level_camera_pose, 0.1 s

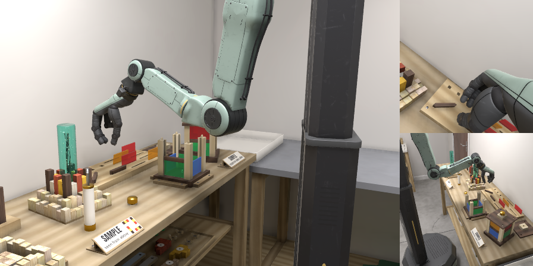R -301 328 1378, 0 100 0, -90 0 43, 23, tips 19 35 149, 31 77 150, 9 77 150, -13 48 79. Base. Camera 467, 0 21 98, 100 -1 0
R425582594500600500410500543023t500500500i500500500m500500500r500500500 B500500500

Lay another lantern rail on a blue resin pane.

R420586593500600500404500528022
